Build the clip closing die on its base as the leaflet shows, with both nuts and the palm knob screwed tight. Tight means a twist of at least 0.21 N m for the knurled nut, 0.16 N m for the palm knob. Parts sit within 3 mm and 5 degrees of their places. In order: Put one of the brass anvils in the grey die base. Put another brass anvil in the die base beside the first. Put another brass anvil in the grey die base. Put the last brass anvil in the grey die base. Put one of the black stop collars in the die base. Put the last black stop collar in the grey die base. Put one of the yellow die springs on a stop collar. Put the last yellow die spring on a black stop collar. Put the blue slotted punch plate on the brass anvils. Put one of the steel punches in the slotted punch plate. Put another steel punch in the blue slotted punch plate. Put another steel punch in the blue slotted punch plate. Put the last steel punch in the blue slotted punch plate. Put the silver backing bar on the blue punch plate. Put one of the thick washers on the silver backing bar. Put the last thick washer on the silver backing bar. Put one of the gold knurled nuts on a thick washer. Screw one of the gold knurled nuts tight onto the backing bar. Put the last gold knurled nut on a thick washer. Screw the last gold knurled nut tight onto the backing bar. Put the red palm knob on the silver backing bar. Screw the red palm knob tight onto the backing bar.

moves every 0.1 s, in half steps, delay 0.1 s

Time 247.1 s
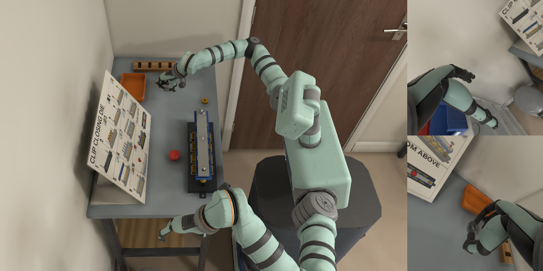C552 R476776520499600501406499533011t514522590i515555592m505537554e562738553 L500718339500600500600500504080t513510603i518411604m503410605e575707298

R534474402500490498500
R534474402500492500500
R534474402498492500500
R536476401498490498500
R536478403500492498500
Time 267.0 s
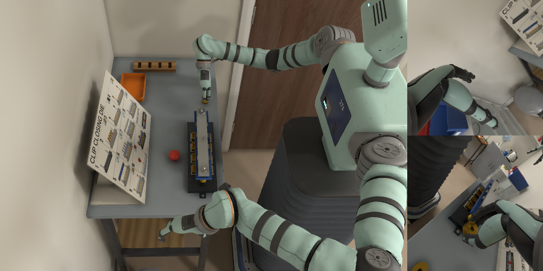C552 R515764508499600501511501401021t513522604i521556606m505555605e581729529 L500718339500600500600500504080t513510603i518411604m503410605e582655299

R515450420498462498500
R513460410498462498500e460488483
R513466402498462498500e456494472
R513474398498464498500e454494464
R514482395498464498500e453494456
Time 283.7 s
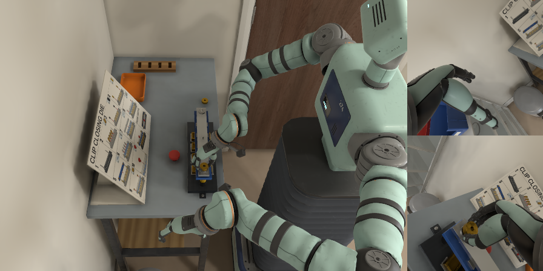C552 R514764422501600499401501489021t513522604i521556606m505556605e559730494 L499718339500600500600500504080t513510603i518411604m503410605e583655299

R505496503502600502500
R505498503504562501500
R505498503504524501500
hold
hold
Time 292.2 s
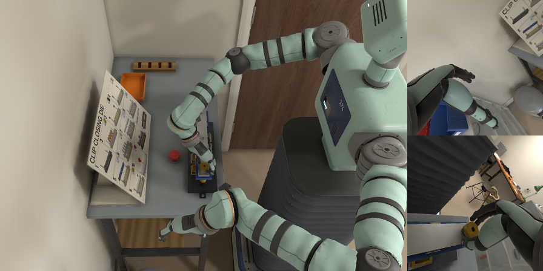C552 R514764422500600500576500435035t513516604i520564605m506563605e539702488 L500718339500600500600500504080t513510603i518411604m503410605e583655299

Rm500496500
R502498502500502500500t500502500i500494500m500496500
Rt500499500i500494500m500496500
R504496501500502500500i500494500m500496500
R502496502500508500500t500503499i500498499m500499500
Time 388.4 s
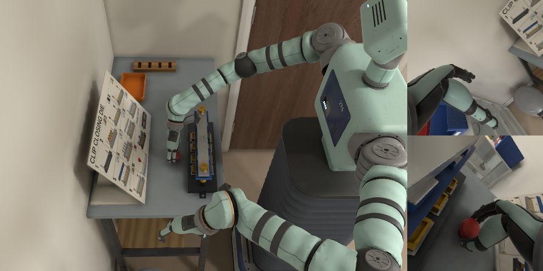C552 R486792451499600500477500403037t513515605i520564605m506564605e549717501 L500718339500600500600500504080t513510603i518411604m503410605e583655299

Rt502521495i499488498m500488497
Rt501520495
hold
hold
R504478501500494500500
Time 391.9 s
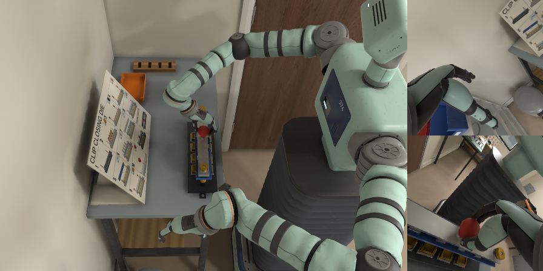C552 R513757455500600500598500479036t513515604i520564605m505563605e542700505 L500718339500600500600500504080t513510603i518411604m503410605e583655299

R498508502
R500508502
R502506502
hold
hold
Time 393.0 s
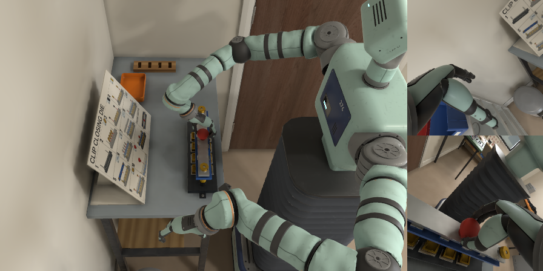C552 R512761455500600500598500479036t513515604i520564605m505564605e542702504 L500718339500600500600500504080t513510603i518411604m503410605e583655299

R500498502500544500500
R500498502500590500500t502520495i498489498
R501498504498604500500
R501498506498606500500
R501498504498608500500t501519496i499490498m500491498
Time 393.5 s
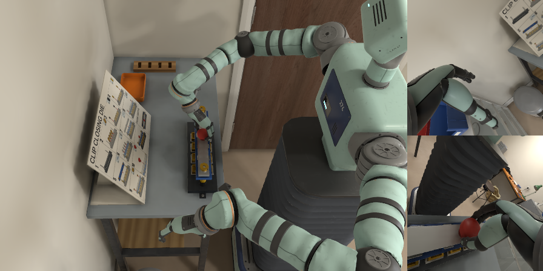C552 R512761455500600501559501419036t513515604i520564605m505564605e550705519 L500718339500600500600500504080t513510603i518411604m503410605e583655299

R501498504498608500500
R503498504498606500500
R503498504498606500500t501518496
R503500504498606500500
R505500503498606500500
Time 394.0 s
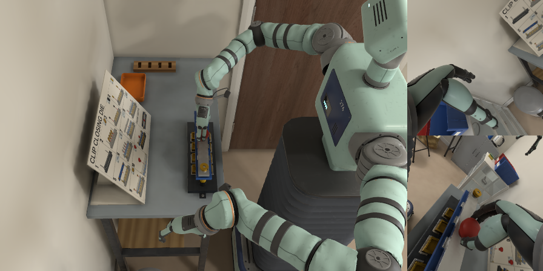C552 R512761456500600501463501407036t513515604i520564605m505564605e563706535 L500718339500600500600500504080t513510603i518411604m503410605e582655299

R504500501498606500500
R504498501498606500500
R502498502500608502500
R502498502500608502500
R502498502500608502500
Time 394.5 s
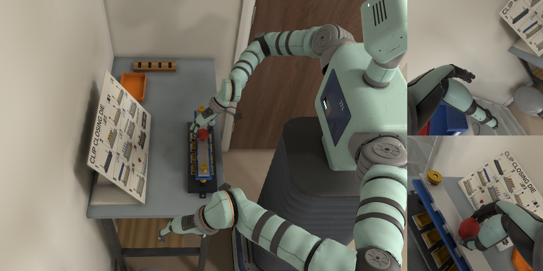C552 R513761455500600499402500482036t513515604i520564605m505564606e569721528 L500718339500600500600500504080t513510603i518411604m503410605e582655299

R502498500502608500500
R502498500502606500500e526594364
R502498500502598502500
R504498501502562502500
hold
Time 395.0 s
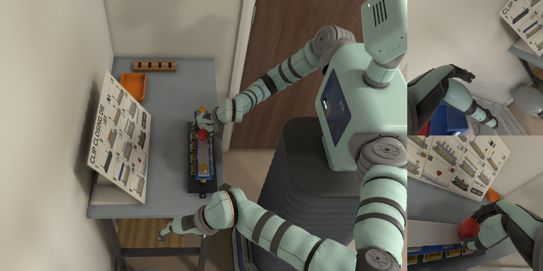C552 R513761455500600498422501563036t512515604i520564605m505564605e575741497 L499718339500600500600500504080t513510603i518411604m503410605e582655299

R502498502502504500500
hold
hold
hold
hold
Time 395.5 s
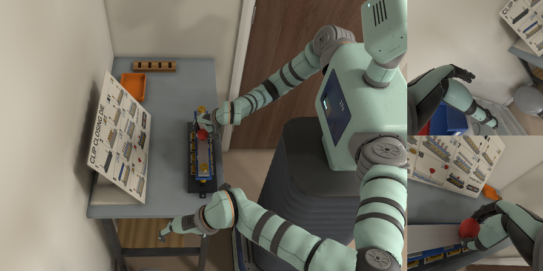C552 R513761455500600499423500564036t512515604i520564605m505564605e576742495 L500718339500600500600500504080t513510603i518411604m503410605e582655299

hold
R504500501
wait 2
R502498502t502514497i499493499m500493498
Rt501505500i499498500m500498500
R502496502500496500500t500499500i500501500m500501500
R500496502500486500500t500499500i500501500m500501500
R500496502500454500500t500498500i500501500m500501500e465458582
R500496502500420500500t500498500i500502500m500502500
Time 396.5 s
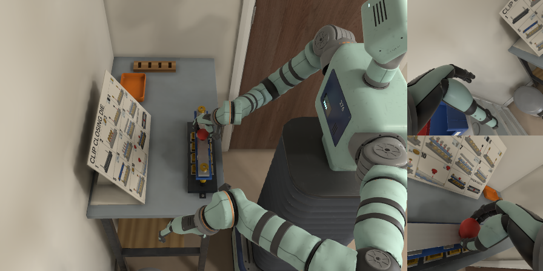C552 R513761455500600500418500557040t513513605i520566605m505566606e572738504 L500718339500600500600500504080t513510603i518411604m503410605e582655299

R503498504500404500500t500495500i500505500m500505500
R503496504498400498500i500504500
R503496504498398498500m500503500
R502496502498398500500t500499500
R500494500498400500500
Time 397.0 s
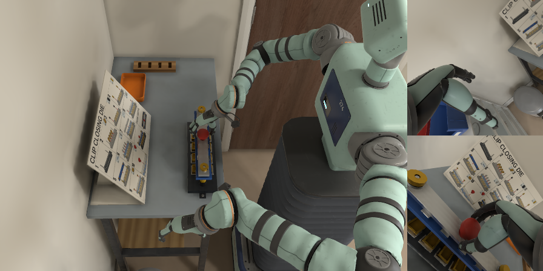C552 R513762455500600501405500470050t513508605i520570605m505570606e568717531 L500718339500600500600500504080t513510603i518411604m503410605e582655299

R502494500498400498500
R500496502498400498500
R498494502496400499500
R496494503496402499500
R498494500498402500500
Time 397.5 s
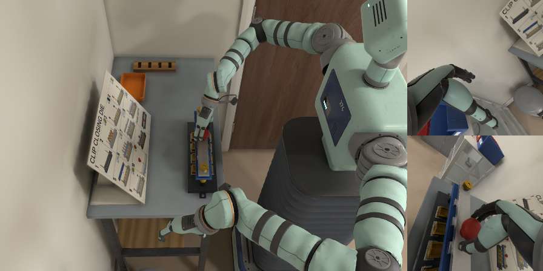C552 R513761456500600501468501405050t512508605i520570605m505571606e560702534 L499718339500600500600500504080t513510603i518411604m503410605e582655299

R502494498498400500500
R502494498498400498500
R502496500500398500500
R502496498500398500500
R502496498500400500500
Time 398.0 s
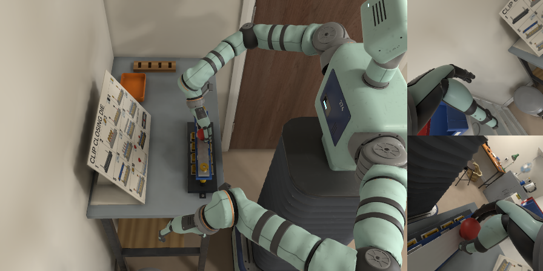C552 R513761456499600499558500419050t512508605i520570605m505571606e548702518 L500718339500600500600500504080t513510603i518411604m503410605e583655299

R504496499502400500500
R504496499502400502500
R502496500502406502500
R500496500502440502500
hold
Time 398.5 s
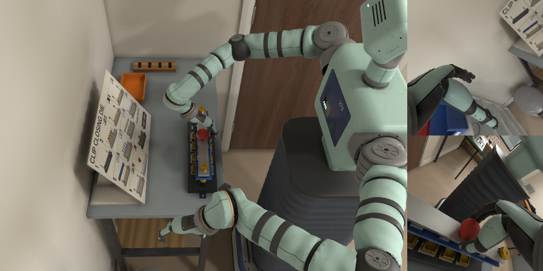C552 R513761455500600499600500493050t512508605i520570605m505571606e540700501 L500718339500600500600500504080t513510603i518411604m503410605e583655299

R502496502500496500500
hold
hold
Rt500503500i500497500m500497500
Rt500505500i500495500m500495500
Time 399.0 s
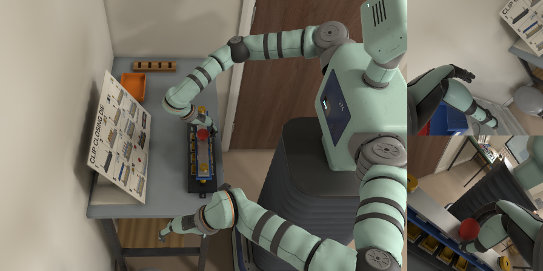C552 R512761455500600499600500497050t512508605i520570605m505570606e540699501 L500718339500600500600500504080t513510603i518411604m503410605e583655299

R504496501t500505500i500495500m500494500
Rt500505500i500495500m500494500
R503498504500502500500t500504500i500495500m500494500
Rt500499500i500499500m500497500
R501498504500508500500t501506499i499497499m500497498
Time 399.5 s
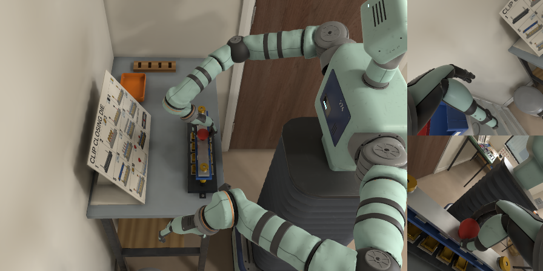C552 R513761455500600499600500496039t512512605i520564606m505564606e540699501 L500718339500600500600500504080t513510603i518411604m503410605e583655299

R500498502500520500500t501514498i499494499m500494498
R502498502500554500500t502519497i499492499m500491497
R502498502500590500500t502517497i499492499
R503498504498606500500t502518496i499490498m500490497
R503498504498610500500
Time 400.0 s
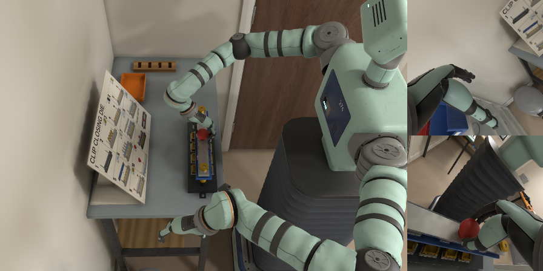C552 R513761455500600500586500448036t513514604i520563605m505563605e546702513 L499718339500600500600500504080t513510603i518411604m503410605e583655299

R503498504498610500500
R503498504498610500500
R501498504498610500500
R501498504498610500500
R503498504500610500500
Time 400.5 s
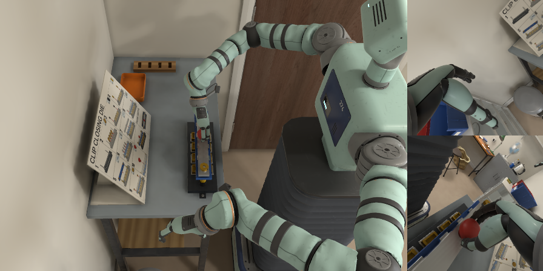C552 R512761455500600501499501400036t512515604i520563605m505563605e559702533 L500718339500600500600500504080t513510603i518411604m503410605e583655299

R505498503498608500500
R505498503498608500500
R504498501498610500500
R504498501498610502500
R502498502500610502500
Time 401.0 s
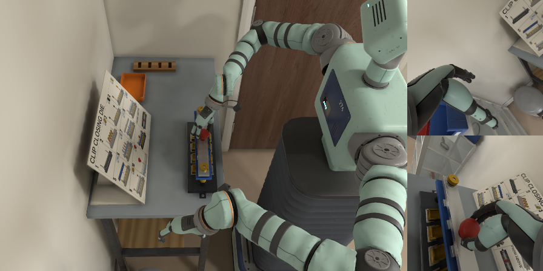C552 R513761455501600500413501450036t512515604i520564605m505563605e566712533 L499718339500600500600500504080t513510603i518411604m503410605e583655299

R502498502502612502500
R502498502502612502500
R502498500502610502500
R502496500502602502500e539598358
R502496500502564502500
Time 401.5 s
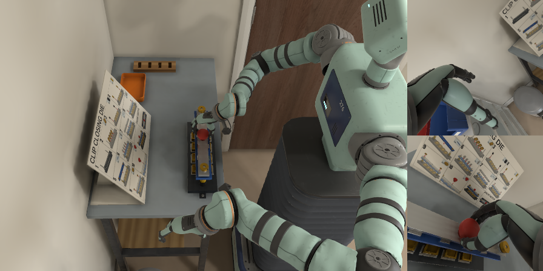C552 R512761455500600498413501549036t513514604i520563605m505562605e570736505 L500718339500600500600500504080t513510603i518411604m503410605e582655299

R504498501
R504498501502504500500
hold
hold
Rt502514498i499493499m500493498
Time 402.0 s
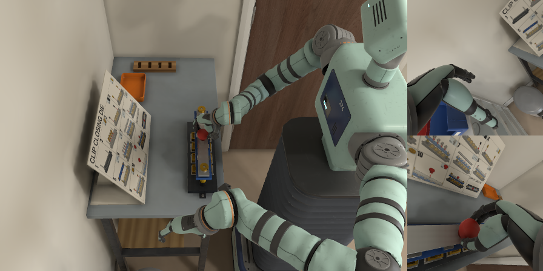C552 R513761455500600499424500565036t512514604i520563605m505563605e572739499 L499718339500600500600500504080t513510603i518411604m503410605e582655299

R502496502500498500500t501505500i500498500m500498500
R502496502500494500500t500499500i500501500m500501500
R502498502500486500500t500499500i500501500m500501500
R502498502500450502500t500498500i500502500m500502500
R502498502500412500500t500498500i500502500m500502500
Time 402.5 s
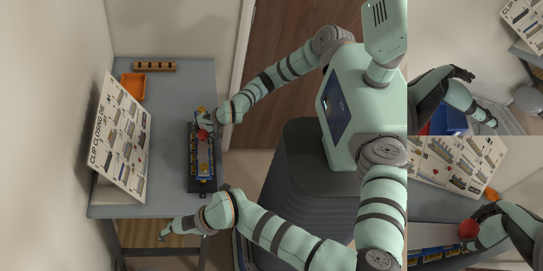C552 R513761455499600500413499550040t513512604i521565605m505565605e569734508 L500718339500600500600500504080t513510603i518411604m503410605e582655299

R503498504500394498500t500495500i500505500m500505500
R503496504498388498500t500497500
R502494502498388500500
R502494502498388500500
R502496502498388498500
